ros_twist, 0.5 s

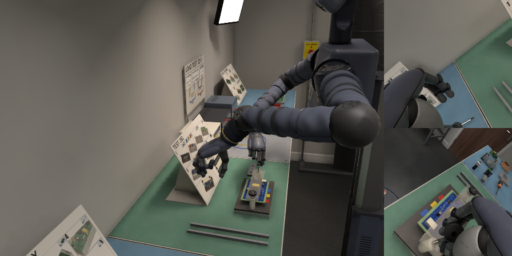R 314 -105 124, 1 1 -100, -26 96 1, 1, tips 16 39 122, 23 55 124, 6 55 122, -10 43 56, -22 42 51. L 409 359 312, 0 0 -100, -100 0 0, 40, tips 15 -19 124, 24 -74 125, 6 -75 125, -10 -40 66, -21 -39 60. Base. Camera 171 1248 822, 30 -88 -36, -95 -30 -5

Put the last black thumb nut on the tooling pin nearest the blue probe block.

right_twist: {linear: {x: 0.001, y: 0.000, z: 0.001}, angular: {x: 0.00, y: 0.00, z: 0.00}}
right_gripper: {position: 0.003}
right_thumb: {thumb_x: 0.000, thumb_y: -0.006, thumb_z: 0.002}
right_index: {index_x: 0.001, index_y: 0.006, index_z: 0.002}
right_middle: {middle_x: 0.000, middle_y: 0.003, middle_z: 0.002}
right_ring: {ring_x: 0.000, ring_y: -0.001, ring_z: 0.003}
right_little: {little_x: 0.000, little_y: 0.000, little_z: 0.001}
left_twist: {linear: {x: 0.000, y: 0.000, z: 0.000}, angular: {x: 0.00, y: 0.00, z: 0.00}}
left_gripper: {position: 0.040}
left_thumb: {thumb_x: 0.000, thumb_y: 0.000, thumb_z: 0.000}
left_index: {index_x: 0.000, index_y: 0.000, index_z: 0.000}
left_middle: {middle_x: 0.000, middle_y: 0.000, middle_z: 0.000}
left_ring: {ring_x: 0.000, ring_y: 0.000, ring_z: 0.000}
left_little: {little_x: 0.000, little_y: 0.000, little_z: 0.000}
cmd_vel: {linear: {x: 0.000, y: 0.000}, angular: {z: 0.000}}
